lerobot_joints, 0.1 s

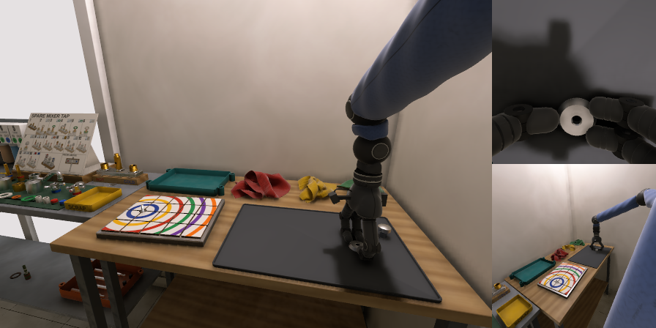R joints 107 52 -128 87 -67 12 95, 801 -522 5, -2 -1 -100, 87 49 -2, 26, tips 0 -26 158, 15 23 159, -15 23 159. Torso joints 634. Base. Camera 225 -571 390, 79 54 -29, 56 -83 -1
{"j1.pos": 107.3, "j2.pos": 51.7, "j3.pos": -128.2, "j4.pos": 87.0, "j5.pos": -67.2, "j6.pos": 11.6, "j7.pos": 94.5, "grip.pos": 17, "thumb_x.pos": 0.0, "thumb_y.pos": -25.8, "thumb_z.pos": 158.0, "index_x.pos": 15.2, "index_y.pos": 23.2, "index_z.pos": 158.6, "middle_x.pos": -15.2, "middle_y.pos": 22.9, "middle_z.pos": 158.6, "t1.pos": 633.8, "forward.pos": 0.0, "left.pos": 0.0, "turn_left.pos": 0.0}

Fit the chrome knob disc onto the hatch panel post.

{"j1.pos": 107.1, "j2.pos": 51.9, "j3.pos": -128.2, "j4.pos": 87.0, "j5.pos": -67.1, "j6.pos": 11.5, "j7.pos": 94.5, "grip.pos": 20, "thumb_x.pos": 0.0, "thumb_y.pos": -28.8, "thumb_z.pos": 158.0, "index_x.pos": 15.2, "index_y.pos": 26.2, "index_z.pos": 158.6, "middle_x.pos": -15.2, "middle_y.pos": 25.9, "middle_z.pos": 158.6, "t1.pos": 633.4, "forward.pos": 0.0, "left.pos": 0.0, "turn_left.pos": 0.0}
